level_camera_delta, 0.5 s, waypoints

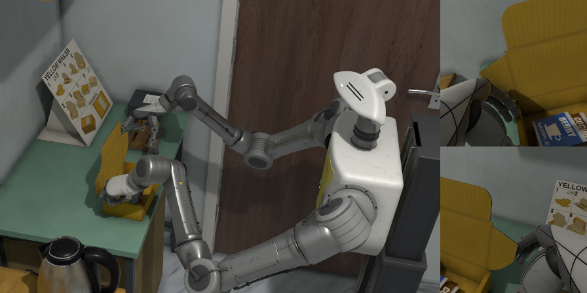R -175 1225 1704, -17 90 -39, -97 -9 21, 64, tips 12 11 134, 26 92 136, 7 91 135, -11 44 71. L -194 1267 1453, 7 94 34, 100 -7 -3, 44, tips 14 -20 134, 26 -81 135, 7 -81 135, -11 -43 72. Base. Camera 1347, 5 58 81, 100 -8 0

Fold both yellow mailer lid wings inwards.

R529500471502499511500t500500500i500499500m500500500r500500500 L501516500499500499501t500500500i500499501m500500500r500500500 B500500500
